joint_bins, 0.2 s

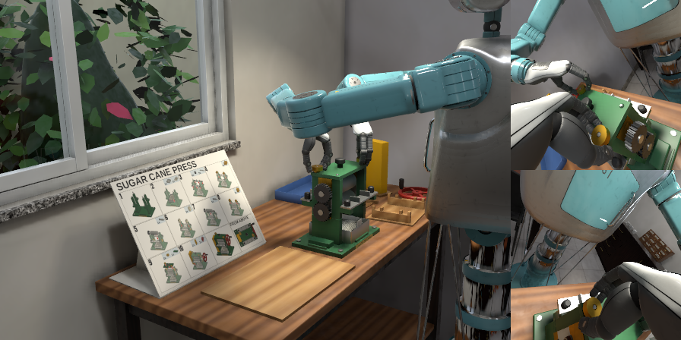R joints 80 30 -85 90 114 -78 -76, 395 -74 232, 0 0 -100, -66 75 0, 36, tips 15 21 124, 21 72 125, 4 72 125. L joints 78 29 -80 79 110 -74 -67, 462 79 232, 0 1 -100, 37 93 1, 33, tips 16 -23 124, 21 -72 126, 4 -69 125. Torso joints 403. Base. Camera -342 1433 647, 58 -77 -26, -80 -60 -2

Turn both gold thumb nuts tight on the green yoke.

128 128 128 128 128 128 128 95 128 128 128 128 128 128 128 128 128 127 151 121 172 88 175 227 96 128 128 128 128 127 128 128 128 128 128 128 128 128
